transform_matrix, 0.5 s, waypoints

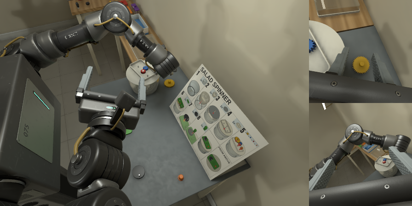R 388 -54 519, 27 96 -7, 91 -28 -31, 110. L 653 317 159, 28 68 -68, 92 -39 -1, 46. Camera 395 -358 818, 16 56 -81, 96 -29 -2
right matrix: 0.317 0.908 0.273 0.388 -0.021 -0.281 0.960 -0.054 0.948 -0.310 -0.070 0.519; gripper: 0.110
left matrix: 0.269 0.921 0.283 0.653 0.620 -0.390 0.681 0.317 0.737 -0.008 -0.676 0.159; gripper: 0.046

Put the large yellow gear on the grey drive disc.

right matrix: 0.317 0.909 0.271 0.387 -0.021 -0.279 0.960 -0.053 0.948 -0.310 -0.070 0.519
left matrix: 0.161 0.972 0.170 0.678 0.663 -0.234 0.711 0.307 0.731 -0.001 -0.683 0.061
